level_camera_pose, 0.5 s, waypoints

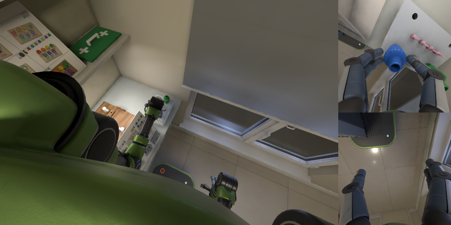R 250 922 -47, 5 99 10, 42 -11 90, 126, tips 0 -75 146, 12 74 147, -12 74 147. L -74 843 451, 1 100 0, -5 0 100, 50, tips 0 35 146, 12 -32 147, -12 -32 147. Base. Head 25 62. Camera 991, 0 88 47, 100 0 0
R563730238505599510542489590126t500500500i500500500m500500500 L482711363501600500495500600050t500500500i500500500m500500500 B500500500 E500500

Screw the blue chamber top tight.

R562730238 L482711363501600501406500535052t500501500i500499500m500498500
